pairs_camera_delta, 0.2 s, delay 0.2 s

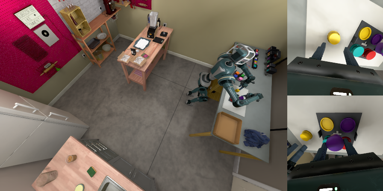R 1460 37 1419, -2 13 99, -40 91 -13, 54. L 1517 -121 1509, 6 58 81, -45 74 -49, 59. Base. Camera 1476, -4 -42 -91

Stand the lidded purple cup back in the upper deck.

R: position x=+0 y=+35 z=-10 rotation rx=-15.0 ry=+3.1 rz=-1.8 grip=-10 | L: position x=+13 y=+12 z=+1 rotation rx=+10.4 ry=-2.1 rz=+0.0 | base forward=+0 left=+0 turn_left=+0.0
